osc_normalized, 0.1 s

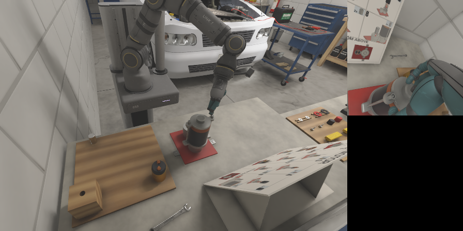R 451 193 1016, -1 0 -100, 62 -78 0, 30, tips 13 7 97, 13 63 92, 5 37 62. Base. Camera 799 -112 1379, -68 30 -67, 37 93 4

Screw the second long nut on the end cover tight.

[0.000, -0.001, -0.006, 0.007, -0.002, 0.299, 0.47, 0.005, 0.029, -0.006, 0.003, -0.011, -0.001, 0.000, 0.000, 0.000, 0.000, 0.000, 0.000]
